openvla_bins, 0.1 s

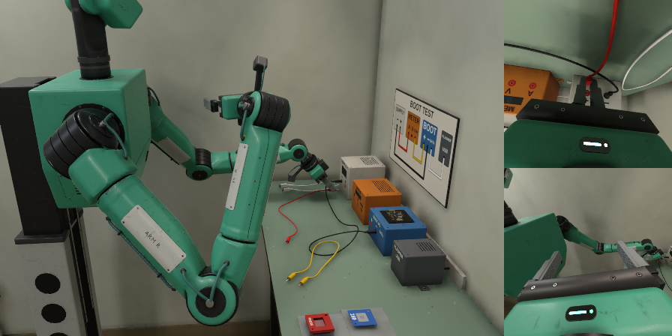R -47 -159 1049, -37 -25 90, 93 -14 35, 110. L 309 75 1716, 67 68 29, -5 -35 93, 9. Base. Camera 1530, -2 -94 -34

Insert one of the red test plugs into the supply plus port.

128 128 128 128 128 128 255 129 127 128 128 128 128 0 128 128 128
